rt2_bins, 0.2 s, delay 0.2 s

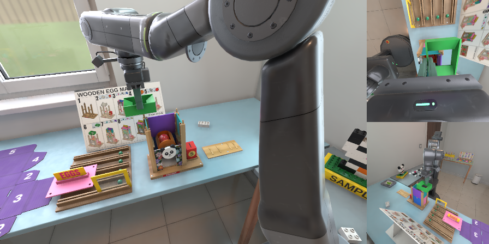R 531 246 1061, 0 0 -100, 100 -1 0, 3. Base. Camera 21 242 1303, 81 -22 -54, -29 -96 -3

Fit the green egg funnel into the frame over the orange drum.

0 120 110 116 128 128 128 255 128 128 128
